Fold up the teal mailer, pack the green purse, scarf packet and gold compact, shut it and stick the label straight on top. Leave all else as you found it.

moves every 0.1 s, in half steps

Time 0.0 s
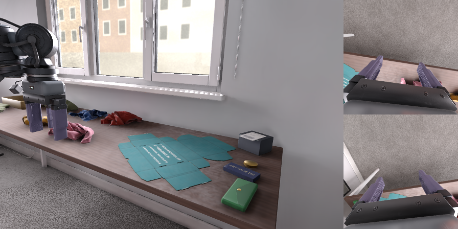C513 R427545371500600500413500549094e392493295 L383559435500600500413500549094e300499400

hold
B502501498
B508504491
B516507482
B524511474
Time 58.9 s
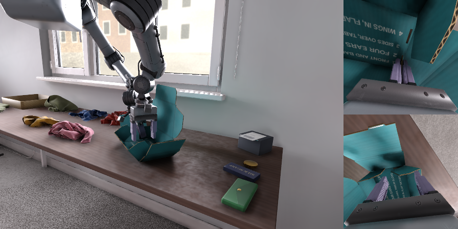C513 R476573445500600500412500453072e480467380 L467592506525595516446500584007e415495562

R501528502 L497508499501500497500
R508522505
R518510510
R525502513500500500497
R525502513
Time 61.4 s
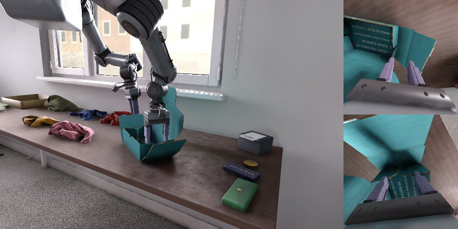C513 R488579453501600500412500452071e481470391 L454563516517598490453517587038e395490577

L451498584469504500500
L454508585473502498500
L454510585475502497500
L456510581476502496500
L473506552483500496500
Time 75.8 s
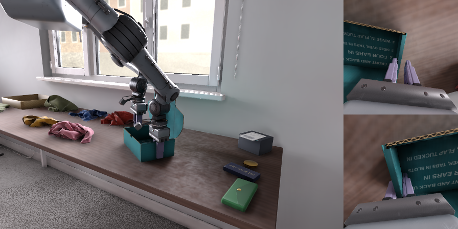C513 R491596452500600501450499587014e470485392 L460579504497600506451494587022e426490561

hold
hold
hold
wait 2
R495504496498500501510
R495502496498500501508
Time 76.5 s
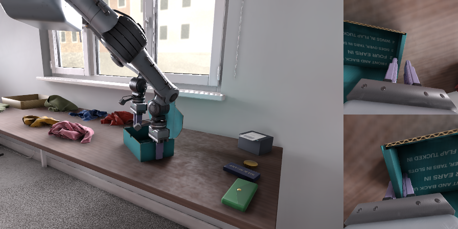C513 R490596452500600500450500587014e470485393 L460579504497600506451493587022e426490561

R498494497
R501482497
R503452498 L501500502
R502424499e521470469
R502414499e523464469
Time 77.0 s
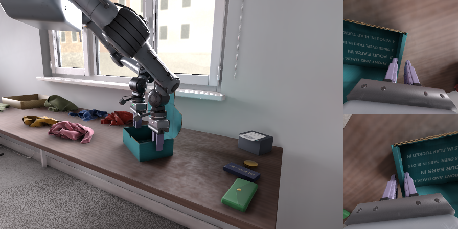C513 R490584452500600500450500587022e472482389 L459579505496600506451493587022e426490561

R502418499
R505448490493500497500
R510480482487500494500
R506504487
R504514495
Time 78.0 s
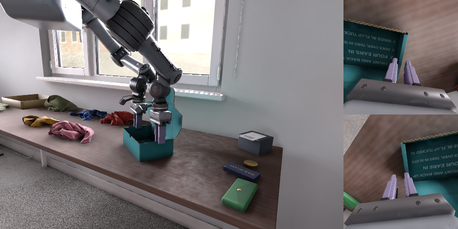C513 R492578449503600495450506586021e475478387 L460579504497600506451493587022e426490561

R496526498
hold
hold
R494486499 L498458501e518480510
R495452491496502498540 L498426501499500498500e530464522
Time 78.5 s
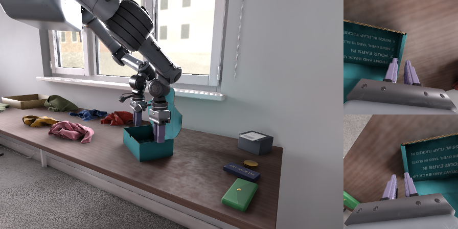C513 R491575449502600495450506587022e475478387 L459574504497600506451494587022e427488562

R503452458499500498540 L489444490493500497500e505478523
R504478415500498500540 L475480478490500495500e479496523
R495496393500496500540 L464498468486500492500e466502525
R494500395500496500540 L466500472485500491500e463502528
R500498401501496502540 L470500478485500491500
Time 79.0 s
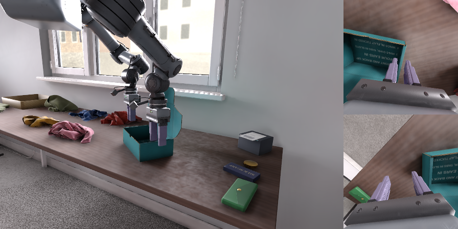C513 R491570426503600495448506585062e472472366 L452569499504600495451507587022e423486568

R501498398501496502528 L471500476485500491500
R500498397 L469502472483500492500
R498498398501498502500e464464423 L469502472483500492500
R499498400503496501500e462462427 L470500474485500491500
R501498398e458462432 L470498474485500491500
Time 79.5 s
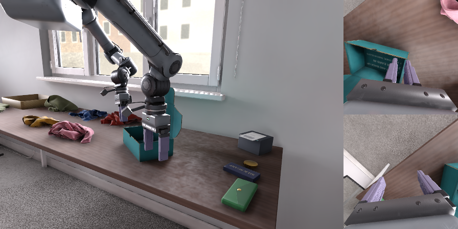C513 R492569398503600497445504584087e463463345 L444569491512597480452523585022e411487575

R499500395501498502500 L470498474485500491500
R498498398501496502500 L470500474485500491500
R501498398 L470500474485500491500
R501498398500498500500 L470498474483500492500
R499498400501496502500 L470498474483500492500
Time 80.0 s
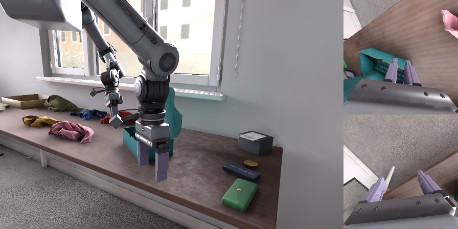C513 R491569369501600497443503582087e451454330 L436568484520592466454539580022e399486581

R498498398 L470498474485500491500
R500498397502496499500 L470498474485500491500
R501498398 L470498474485500491500
R501498398501498502500 L471498476484500489500
R499498400501496502500 L471498476484500489500e473500502
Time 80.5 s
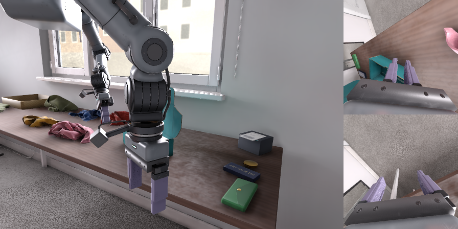C513 R491568344501600499441501581087e442447323 L428568478527585455458553574022e389486582

R500498397 L468498475485500491500
R500498397500498500500 L470498474485500491500
R498498398501496502500 L468498475485500491500
R499498400 L469496477485500491500
R502498400500498500500 L471496476485500491500
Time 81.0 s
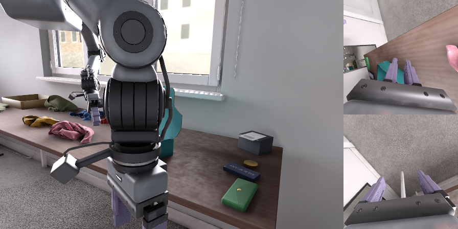C513 R491568313500600500438500579087e439445321 L419567470535574442464567565022e382487581

R502498407500498500500 L472498477486500492500
R499498442500498500500 L482498485491500494500
hold
L500500500
hold
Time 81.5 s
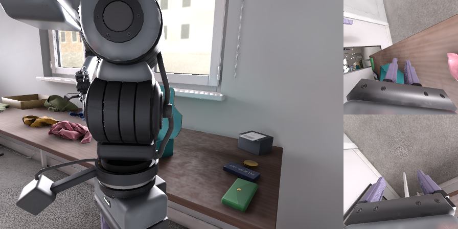C513 R491567303500600500437500578087e440447322 L416567468537569438467572561022e379488580

hold
hold
R500500500
L499500498
hold
hold
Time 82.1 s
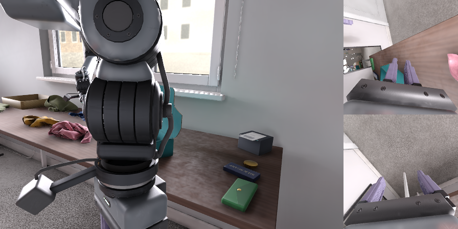C513 R491567303500600500437500578087e440446322 L415567467537569438467572561022e379488580

hold
hold
B505504504
B514512511
B523521518
L508500509500500500500 B532528524
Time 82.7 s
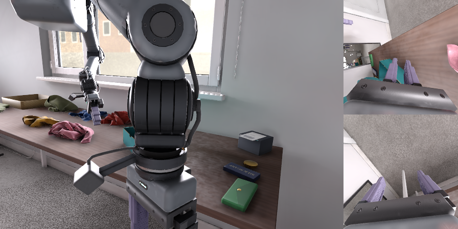C513 R502567314500600500434500575087e448446329 L421567476540569440465572560022e380488585

B539534529
B543540533
B544544535
L498500504 B545544536
B544541535
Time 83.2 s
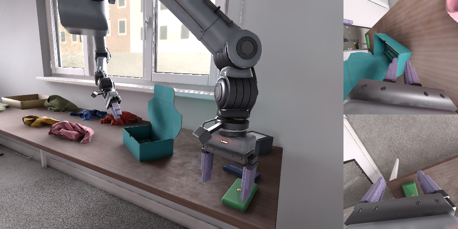C513 R538568359500600500425500566087e481446365 L436567508547569445457572554022e381488610

B541538532
B536533528
B530526523
B521518516
B511510509
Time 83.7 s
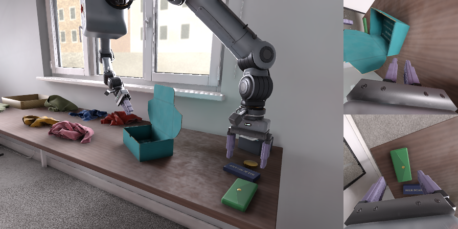C513 R559567390500600500420500559087e504447395 L445567530551569449453572551022e381488629

hold
hold
hold
hold
hold
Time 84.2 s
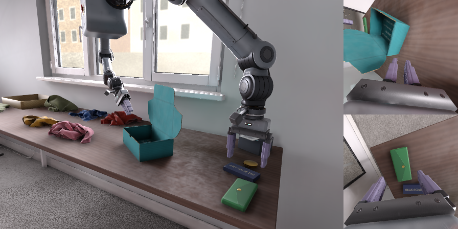C513 R560567390500600500419500559087e505446396 L445567530552569450452572550022e381488630

hold
hold
R499534506
R497568511500498500500
R496582512
R498574504
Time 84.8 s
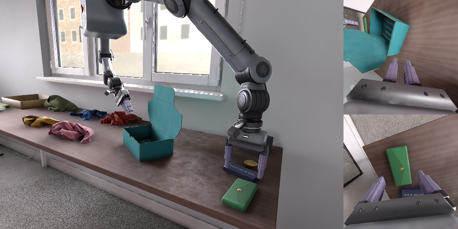C513 R559577392500600500419500558087e508455401 L445567530552569450452572550022e381488630

R500546500
hold
hold
hold
hold
hold
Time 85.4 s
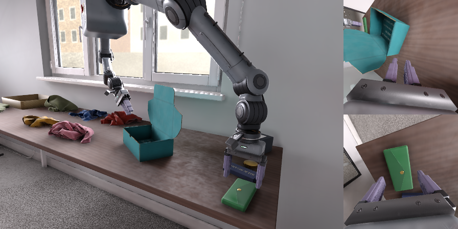C513 R559585392500600500419500558087e509460405 L445567530552569450452572550022e381488630

R502536499500498500497
R505566497
R502562503
R498538501
R500516496499500498497
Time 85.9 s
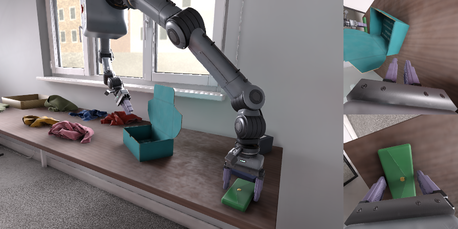C513 R560597392500600500418500558084e511473417 L445567531552569450452572550022e381488630

R501504497
hold
R501500502500500500497
hold
R500500500500500500497
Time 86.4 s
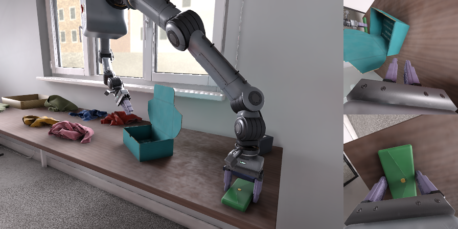C513 R560597392500600500418500558078e511474417 L445567530552569450452572550022e381488630

hold
R500500500500500500497
hold
R500500500500500500497
R500500500
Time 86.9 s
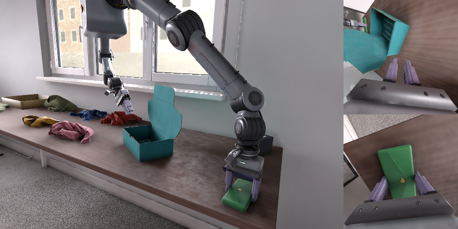C513 R560597392500600500418500558069e511474417 L445567530552569450452572550022e381488630

R500500500500500500497
hold
R500500500500500500497
hold
R500500500500500500497
hold
R500500500500500500497
hold
R500496500500500500497
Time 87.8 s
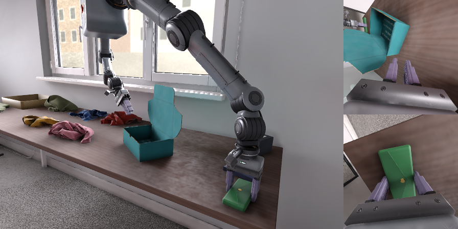C513 R560597392500600500418500558065e511474417 L445567530552569450452572550022e381488630

R500488500
R501454497
R501420497
R502400496
R495406503501498502500
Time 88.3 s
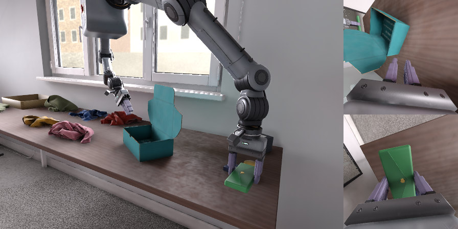C513 R560582392501600500418501558065e508458403 L445567530552569450452572550022e381488630

R460440520501488502500
R425472534500480500500
R405488540500476500500
R406490539501474502500
R410488541503474501500
